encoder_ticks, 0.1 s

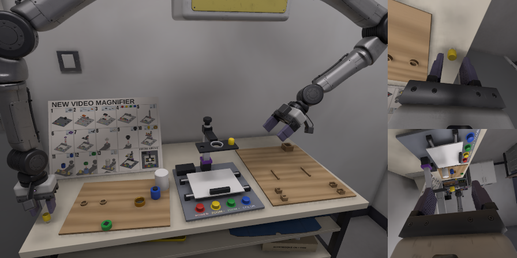R joints -27 64 -69 119 22 -9 -35, -35 -195 231, -4 71 -70, -100 -4 2, 76. L joints -23 61 -66 62 42 3 35, -44 589 58, 0 0 -100, 3 100 0, 37. Torso joints 651. Base. Camera -713 288 584, 88 -24 -41, -25 -97 1
1741,2778,1264,3403,2303,1950,1654,76,1789,2745,1294,2752,2526,2077,2449,37,651,0,0,2048

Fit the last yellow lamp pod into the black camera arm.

1741,2778,1264,3404,2303,1950,1654,76,1839,2717,1223,2695,2530,2104,2476,37,651,0,0,2048
